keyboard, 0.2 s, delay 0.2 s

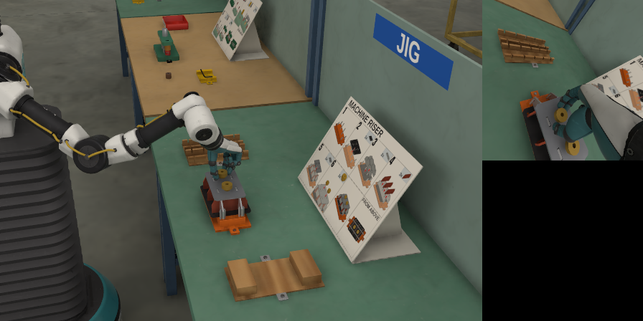R -48 859 1426, -1 100 0, 60 1 80, 30, tips 15 24 124, 24 69 125, 6 70 125, -10 40 64, -21 39 58. Base. Camera 960, 0 50 87, 100 -1 0

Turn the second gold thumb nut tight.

> s1 q9 ring 0 0 2
